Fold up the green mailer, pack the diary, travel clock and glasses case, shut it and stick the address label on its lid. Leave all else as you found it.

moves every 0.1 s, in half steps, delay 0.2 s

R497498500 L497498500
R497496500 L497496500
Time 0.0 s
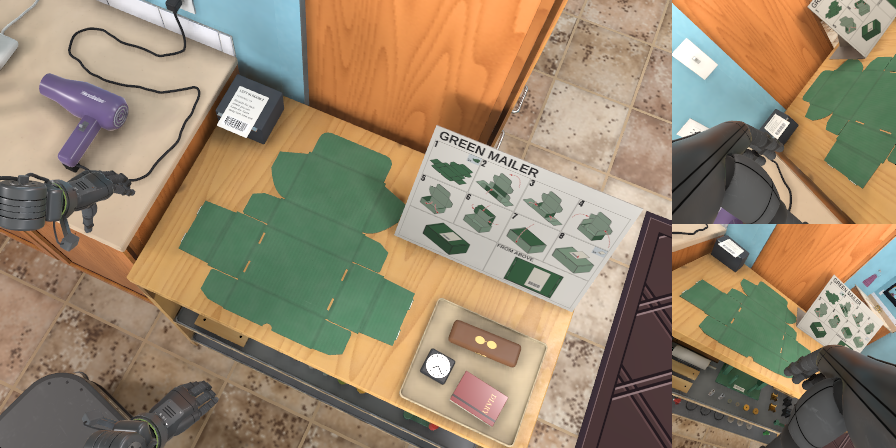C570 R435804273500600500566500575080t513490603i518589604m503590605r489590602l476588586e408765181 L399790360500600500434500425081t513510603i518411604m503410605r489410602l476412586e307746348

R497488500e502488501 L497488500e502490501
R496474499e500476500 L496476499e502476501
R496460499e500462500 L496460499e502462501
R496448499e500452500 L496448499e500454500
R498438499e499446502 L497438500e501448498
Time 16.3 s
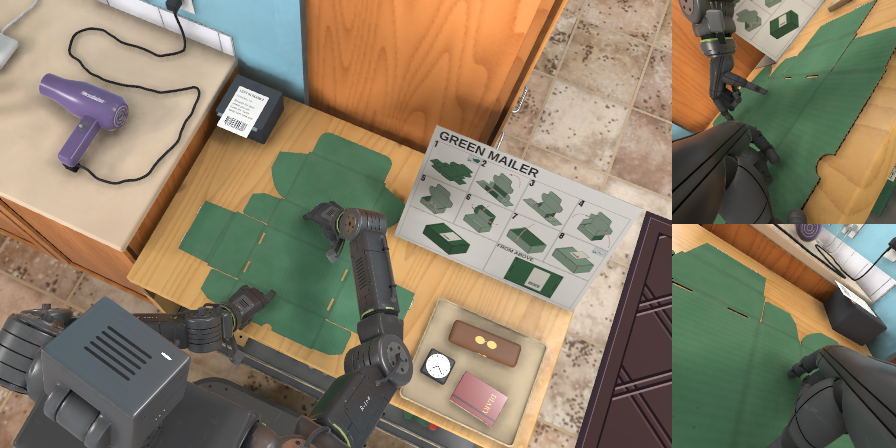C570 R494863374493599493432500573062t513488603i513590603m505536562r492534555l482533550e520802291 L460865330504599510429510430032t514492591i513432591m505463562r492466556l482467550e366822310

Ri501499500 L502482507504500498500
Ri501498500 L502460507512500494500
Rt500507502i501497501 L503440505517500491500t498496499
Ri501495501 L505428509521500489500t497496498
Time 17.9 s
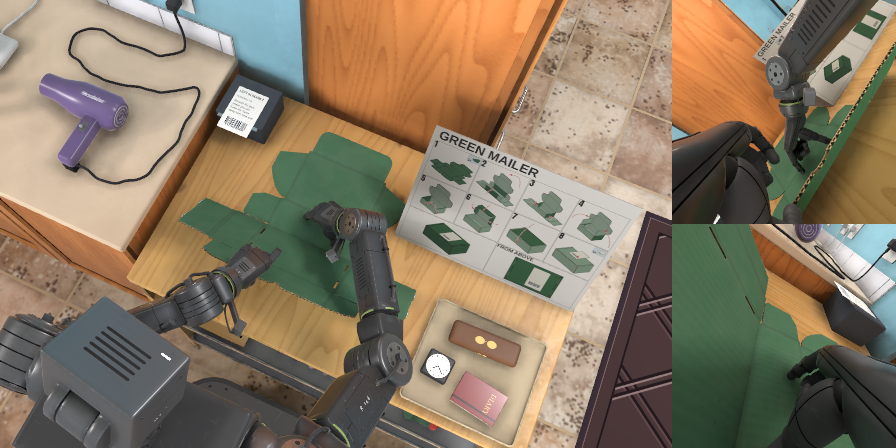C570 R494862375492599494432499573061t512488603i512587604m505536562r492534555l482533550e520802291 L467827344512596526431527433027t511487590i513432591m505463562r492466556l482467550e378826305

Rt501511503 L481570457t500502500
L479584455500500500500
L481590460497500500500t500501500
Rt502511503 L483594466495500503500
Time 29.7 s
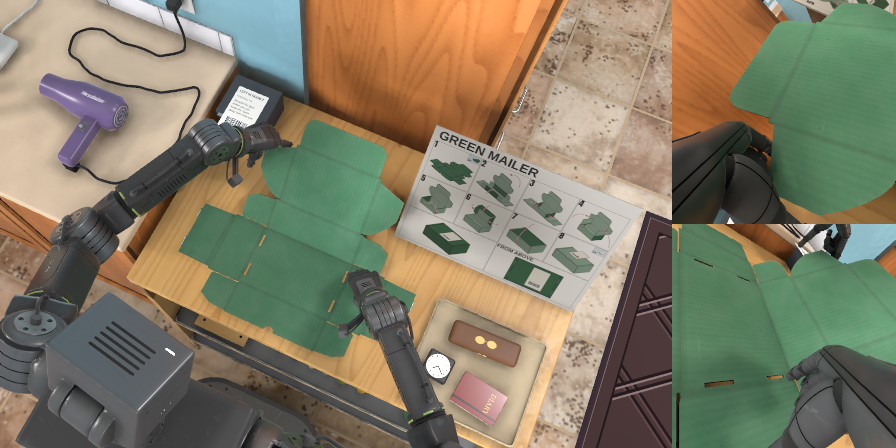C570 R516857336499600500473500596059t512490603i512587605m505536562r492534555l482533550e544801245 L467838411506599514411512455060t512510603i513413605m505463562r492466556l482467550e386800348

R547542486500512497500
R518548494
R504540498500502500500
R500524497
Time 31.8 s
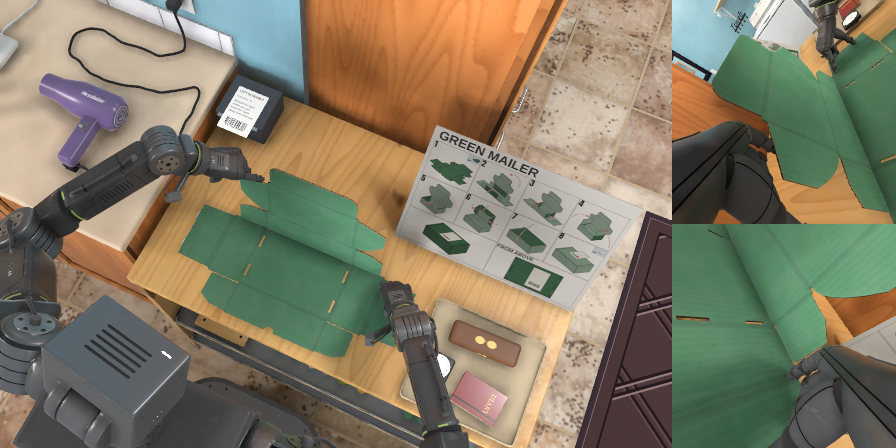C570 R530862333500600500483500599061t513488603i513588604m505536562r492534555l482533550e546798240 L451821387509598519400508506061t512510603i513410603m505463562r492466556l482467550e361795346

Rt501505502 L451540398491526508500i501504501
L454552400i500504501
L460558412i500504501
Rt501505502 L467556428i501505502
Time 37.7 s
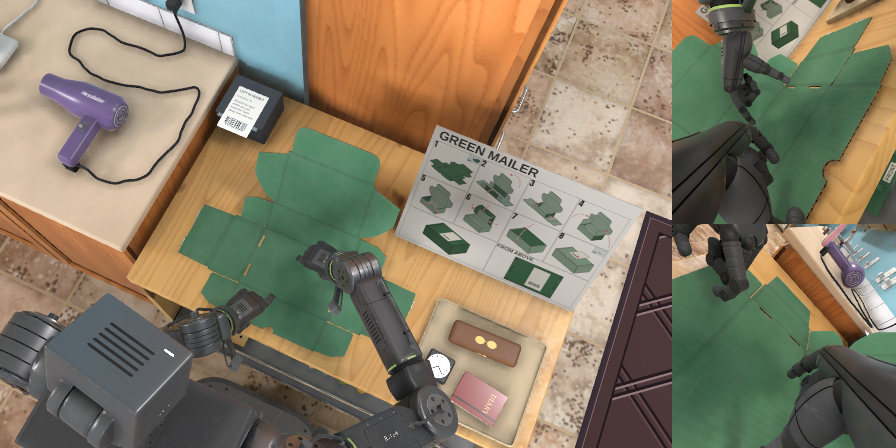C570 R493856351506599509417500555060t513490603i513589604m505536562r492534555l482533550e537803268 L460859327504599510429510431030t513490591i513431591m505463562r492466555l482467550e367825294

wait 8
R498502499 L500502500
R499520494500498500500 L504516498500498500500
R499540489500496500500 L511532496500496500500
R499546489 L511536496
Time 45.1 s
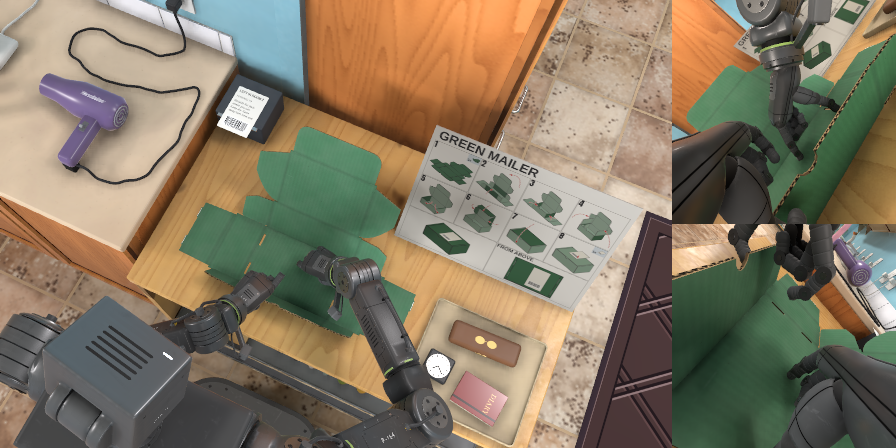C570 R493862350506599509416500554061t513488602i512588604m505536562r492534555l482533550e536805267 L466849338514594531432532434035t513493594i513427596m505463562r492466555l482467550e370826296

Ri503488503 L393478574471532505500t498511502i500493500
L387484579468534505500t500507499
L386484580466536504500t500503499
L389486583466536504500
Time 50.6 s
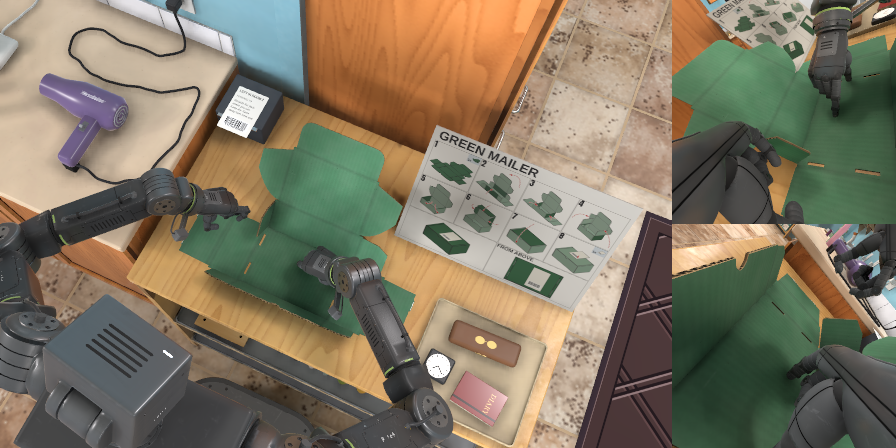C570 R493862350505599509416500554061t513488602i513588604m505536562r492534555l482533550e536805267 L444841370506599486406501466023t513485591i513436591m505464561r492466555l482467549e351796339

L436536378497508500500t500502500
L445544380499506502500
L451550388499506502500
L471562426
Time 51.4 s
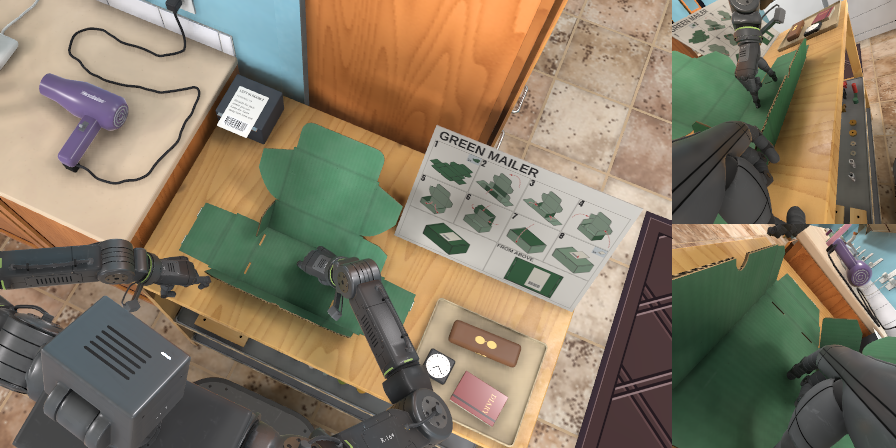C570 R493862350506599509416500554061t513488602i513588604m505536562r492534555l482533550e536805267 L425854338504599485403500474030t513490591i513431591m505463562r492466555l482467550e332788324

L564496576i499500500e562532541
L578484556
L590482535
L593494505
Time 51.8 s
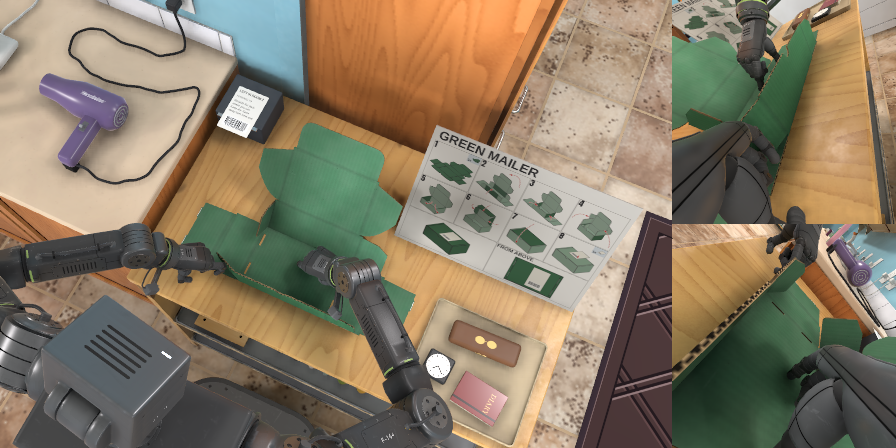C570 R493862350506599509416500554061t513488602i513588604m505536562r492534555l482533550e536805267 L432860349504599485403500475030t513490591i513432591m505463562r492466555l482467550e341796329

L591508475502502501500
L573520453502510501500
Ri503488503 L550526440500518500500i500499501
L527524450500518500500
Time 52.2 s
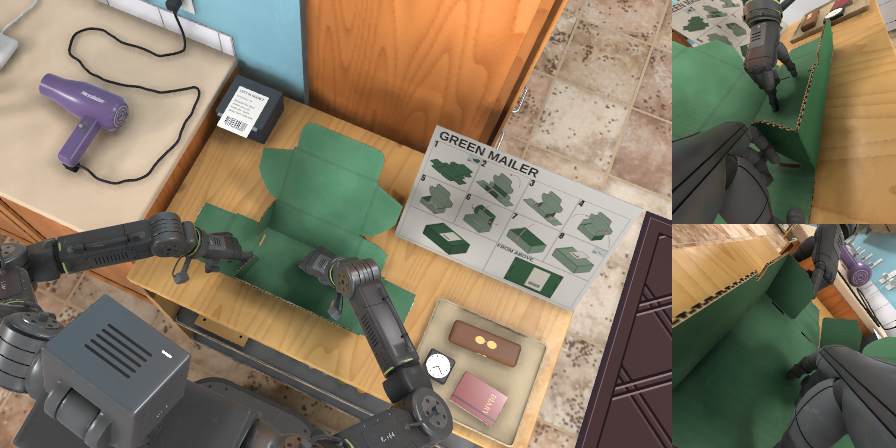C570 R493862350505599509416500554061t513488602i513588604m505536562r492534555l482533550e536805267 L447859352504599485403500475030t513490591i513431591m505463562r492466555l482467550e353803333

L512514469
hold
L501502496500502500500
Li500501500
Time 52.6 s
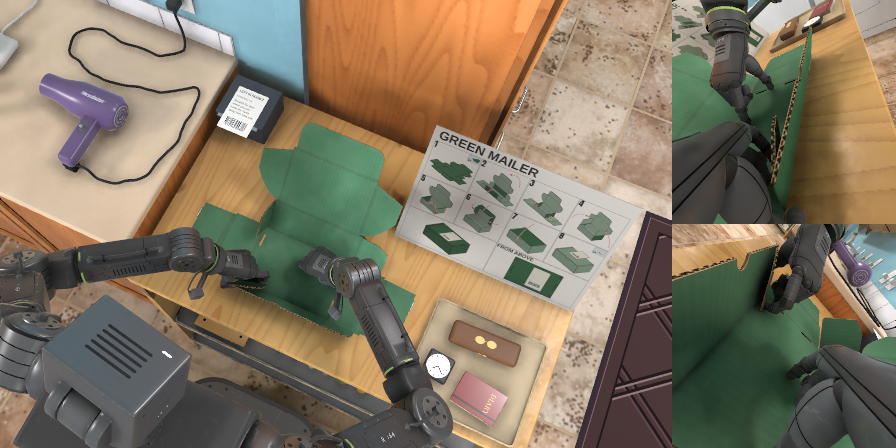C570 R493862350505599509416500554061t513488602i513588604m505536562r492534555l482533550e536805267 L454863344502599485401500484031t513490591i513431592m505463562r492466555l482467550e359807332

hold
Li500501499
L494494513500494500500
Rt502505501 L482480539500484500500
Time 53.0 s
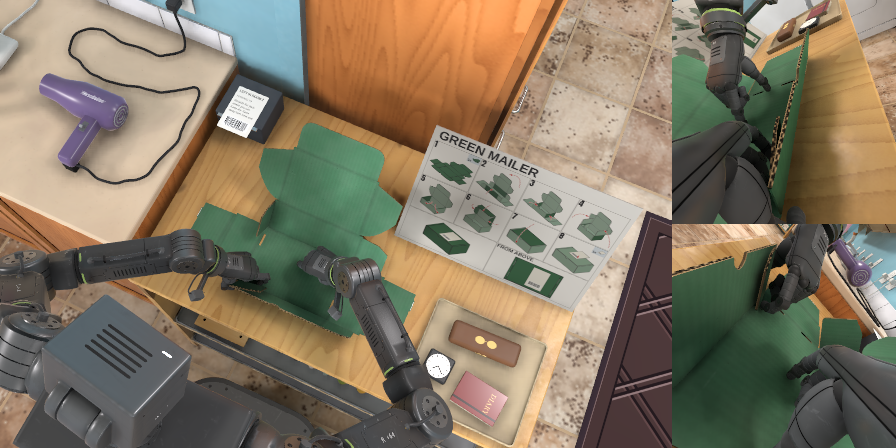C570 R493862350505599509416500554061t513488602i513588604m505536562r492534555l482533550e536805267 L454863344502599485401500484031t513490591i513431592m505463562r492466555l482467550e359808332

L463470557500480500500i500501500
L440472560500484500500
L431480558503498500500
L439490567507516498500
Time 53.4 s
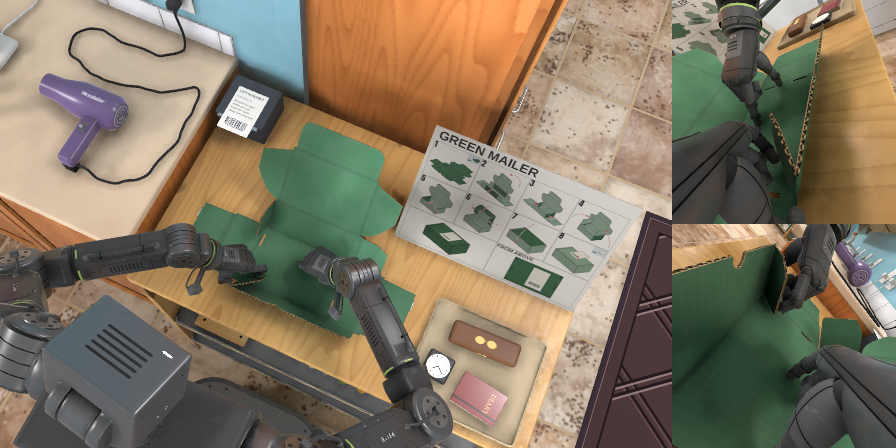C570 R493862350505599509416500554061t513488602i513588604m505536562r492534555l482533550e536805267 L451861349503599485402500478030t513490591i513431591m505463562r492466555l482467550e356806332

L455494579512532494500
L463496588513540493500
L463498585515544491500i500499500
L453500572513544490500
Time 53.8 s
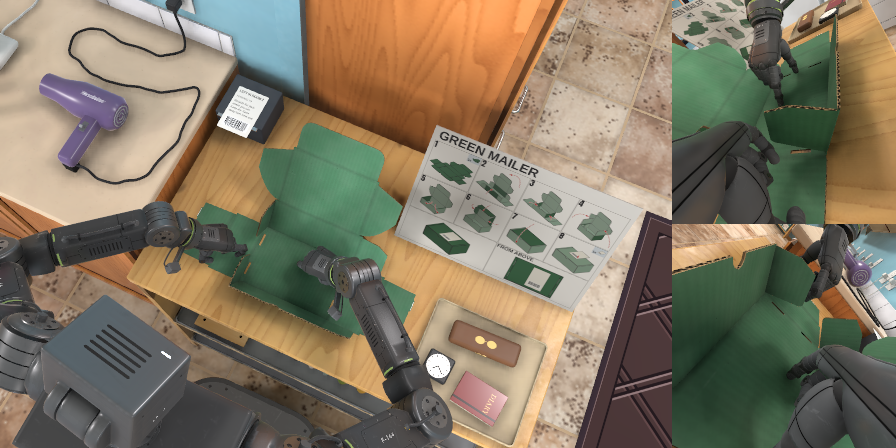C570 R493862350505599509416500554061t513488602i513588604m505536562r492534555l482533550e536805267 L441858360504599488401502483030t513490591i513432591m505463562r492466555l482467550e350799335

L442504561514544488500
L433508552513544487500
L442508541510536487500
L463506524506524492500
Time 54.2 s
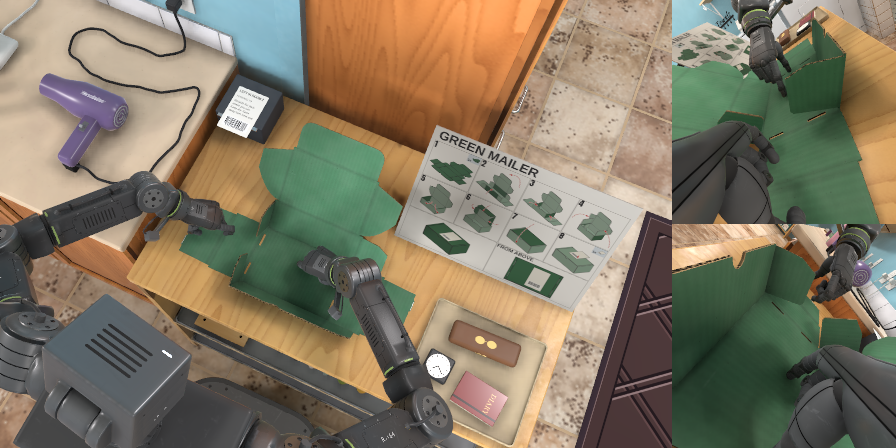C570 R493862350505599509416499554061t513488602i513587604m505536562r492534555l482533550e536805267 L434858373507600494401508509030t513490591i513431591m505463562r492466555l482467550e351795339

L484502510
hold
hold
hold
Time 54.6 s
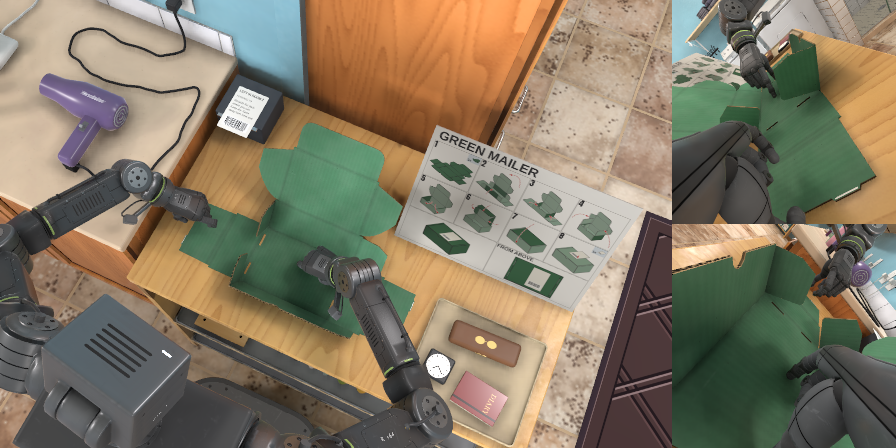C570 R493862350505599509416499554061t513488602i513587604m505536562r492534555l482533550e536805267 L426859379512599497404513526030t513490591i513431591m505463562r492466555l482467550e351795339

hold
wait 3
L502516497
L505532497
L507536495
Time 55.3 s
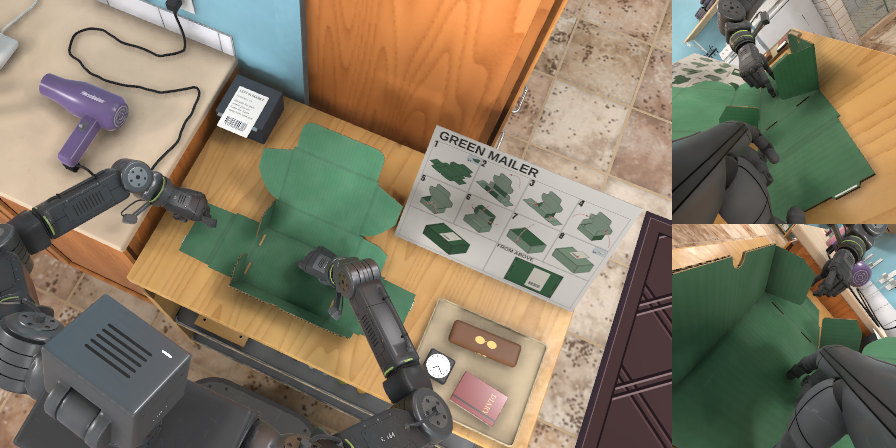C570 R493862350505599509416499554061t513488602i513587604m505536562r492534555l482533550e536805267 L426859379512599497404512526030t513490591i513431591m505463562r492466555l482467550e351795339

L505526497
L502514497
L501506498
hold
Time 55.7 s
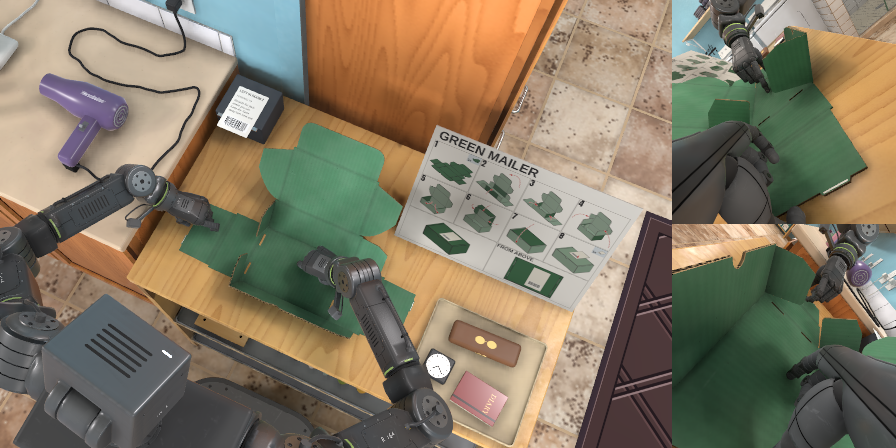C570 R493862350505599509416499554061t513488602i513587604m505536562r492534555l482533550e536805267 L427864378512599497404513526030t513490591i513431591m505463562r492466555l482467550e353798338

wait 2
L505502497
L509502495
L513502493
L513502493
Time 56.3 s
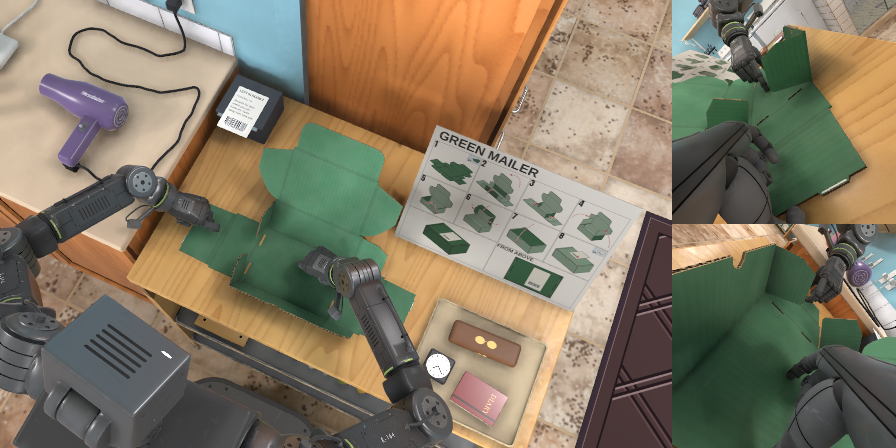C570 R493862350505599509416499554061t513488602i513587604m505536562r492534555l482533550e536805267 L427865378512599497404512526030t513490591i513431591m505463562r492466555l482467550e353798338

L513502493
L516502492
hold
L513502493
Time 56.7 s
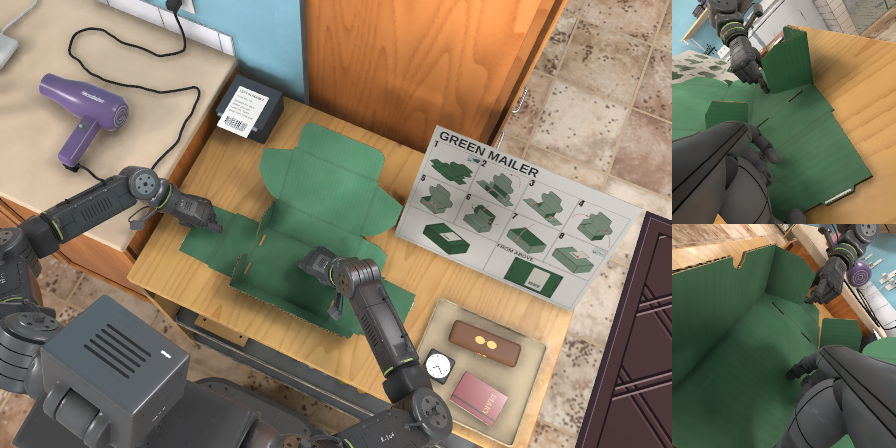C570 R493862350505599509416499554061t513488602i513587604m505536562r492534555l482533550e536805267 L429864377512599497404512526032t512492591i513431591m505463562r492466555l482467550e354798338

L511496493t501496499
L509486495
L511472493498500493500t501495499
L513460493497498490500t501494498
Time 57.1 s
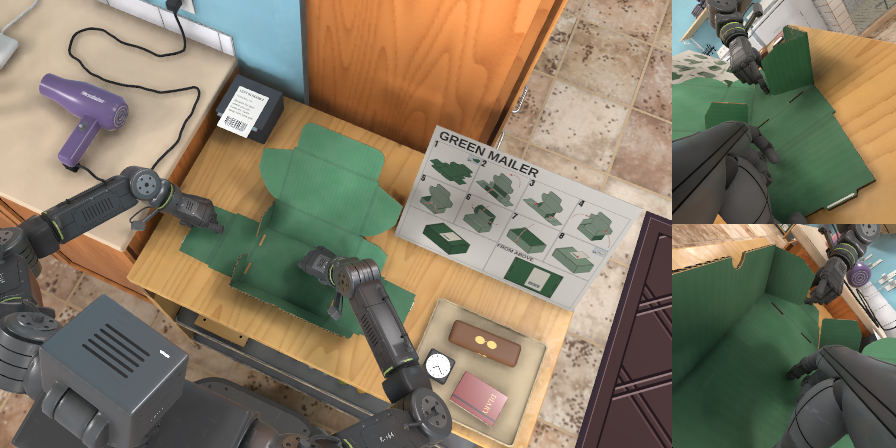C570 R493862350505599510416499554061t513488602i513586605m505536562r492534555l482533550e536805267 L429864377511599497404512526034t512493592i513431591m505463562r492466555l482467550e354798339

L519454489497498488500t501493498
L526452487496500489500t502492497
L534454483497500490500
L539460483498500493500
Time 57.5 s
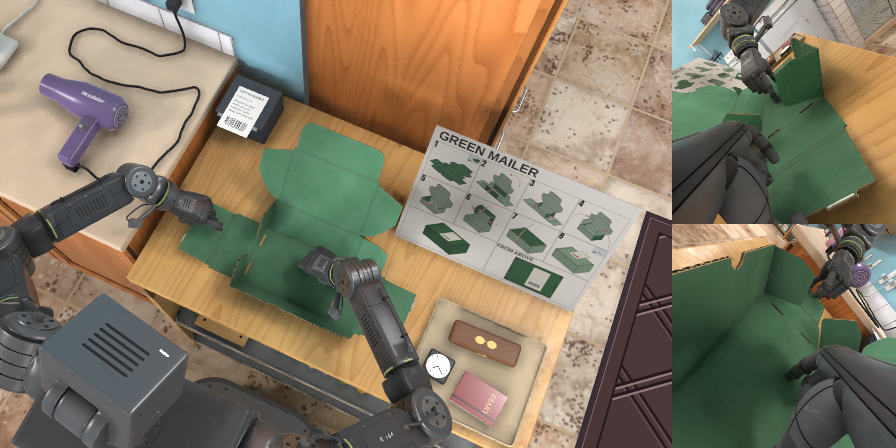C570 R493862350505599510416499554060t513488602i513585605m505536562r492534555l482533550e536805267 L430858376516599497405516525033t512493592i513431591m505463562r492466555l482467550e352797338

L538464484t500502500
R502520494498498499500 L535468484t499504501
L526478487498500499500
L513490493498500499500
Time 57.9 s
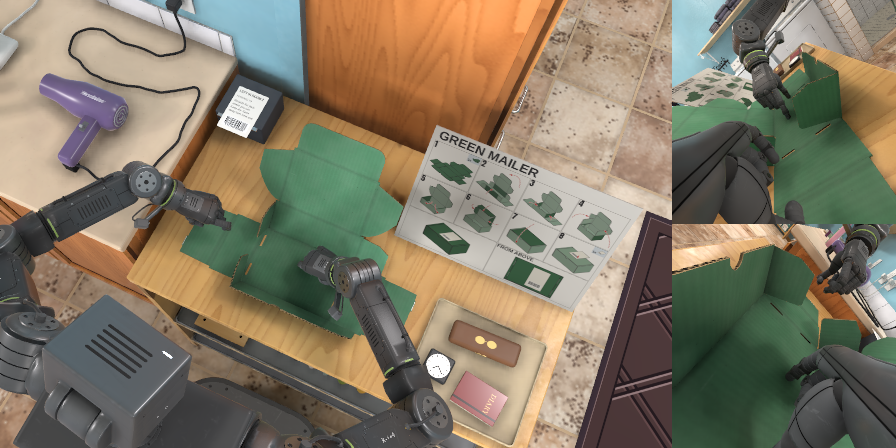C570 R493862350505599510416499554059t513489602i513585605m505536562r492534555l482533550e536805267 L437851374520598496405520525027t514487590i513431591m505463562r492466555l482467550e351796339

hold
L499502502
L484508508500500503500
L468518515501500506500
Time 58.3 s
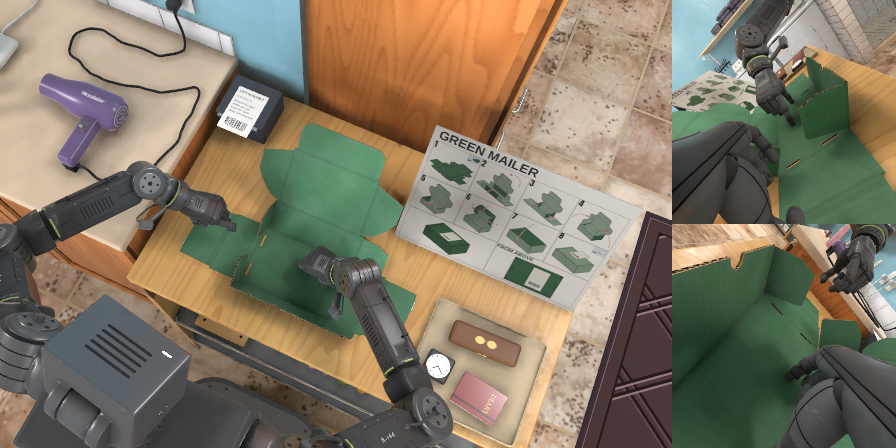C570 R493862350505599510416499554059t514489602i513585605m505536562r492534555l482533550e536805267 L439849372520598495405521525030t513490591i513431591m505463562r492466555l482467550e352796339

L453526521500500503500
L449532523501500498500
Ri502490502 L450538522499500494500e491502493
L455542521499500494500
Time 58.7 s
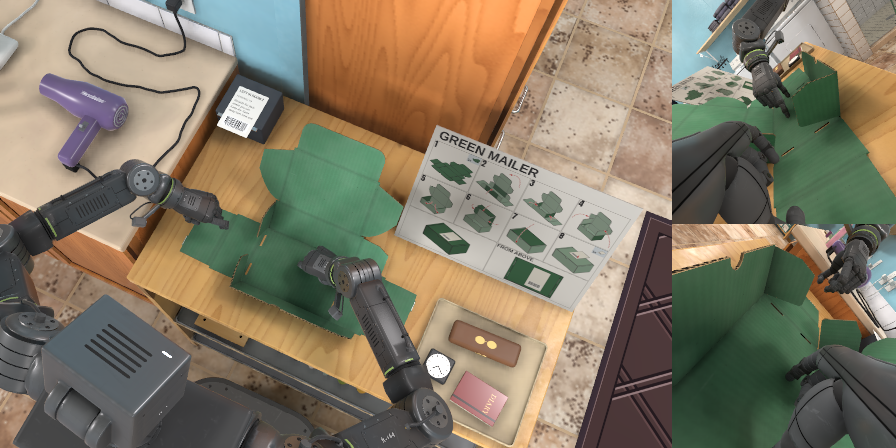C570 R493862350505599510416499554059t514489602i513585605m505536562r492534555l482533550e536805267 L434852375519598495405519525030t513490591i513431591m505463562r492466555l482467550e351796339

L470548515498500493500
L487548507
L499536502
Ri503490502
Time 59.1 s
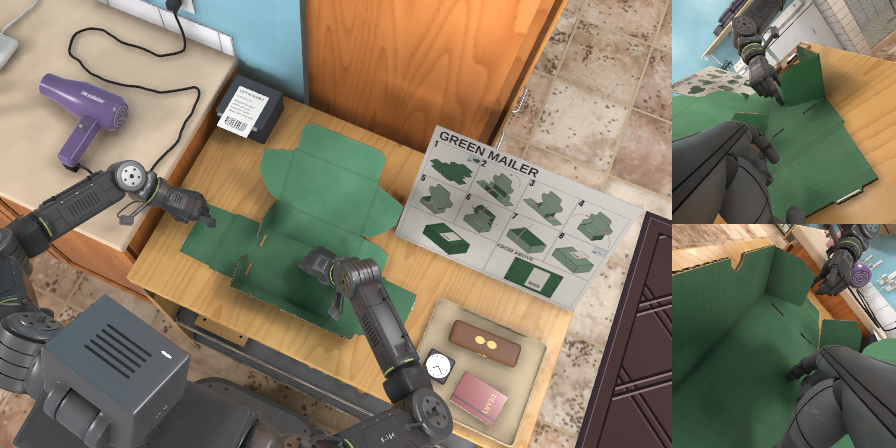C570 R493862350505599510415499553059t513489602i513585605m505536562r492534555l482533550e536805267 L427859378523597494406523525030t513490591i513431591m505463562r492466555l482467550e350797337

L503504500500500500500
Rt502504500
hold
Rt502504501 L500500500
hold
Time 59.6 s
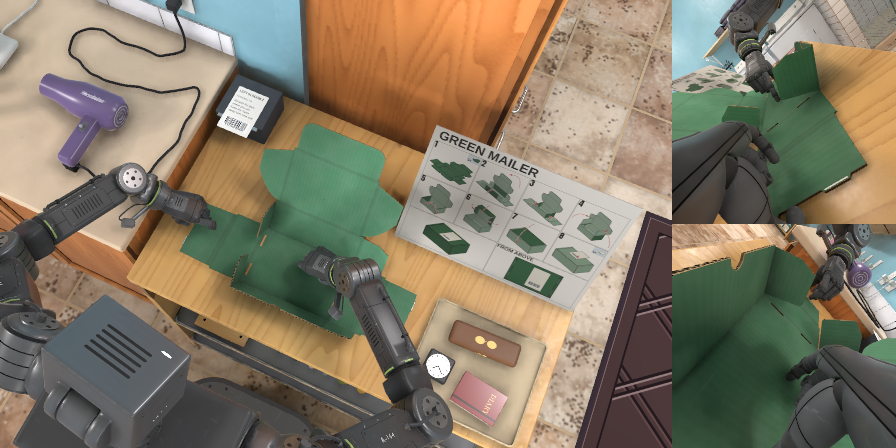C570 R493862350505599510415499553059t514489602i513585605m505536562r492534555l482533550e536805267 L427863378523597494406524525030t513490591i513431591m505463562r492466555l482467550e352799337

Rt502505501
hold
Rt502505501
L503500500
Rt502505502 L507500498
L512502494
L517500491500498497500
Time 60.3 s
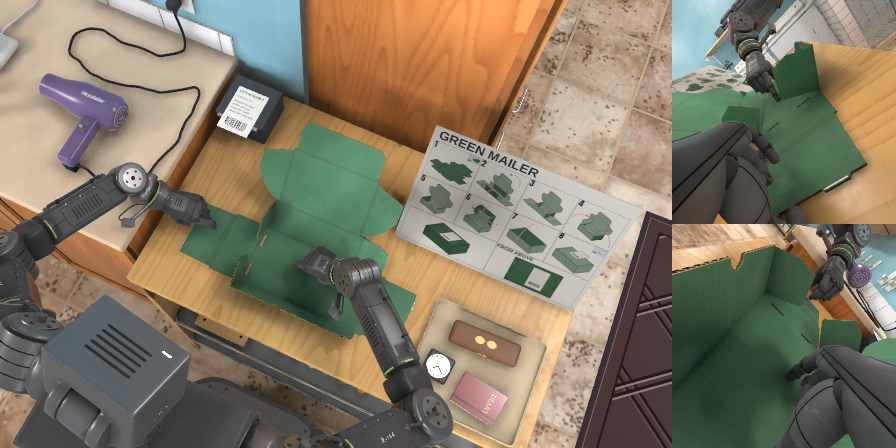C570 R493862350505599510415499553059t514489602i513585605m505536562r492534555l482533550e536805267 L427863378523597494406524525030t513490591i513431591m505463562r492466555l482467550e352799337

Rt502506501 L521500489
L526498487499500494500
L527496488499500492500
L527490488495500481500
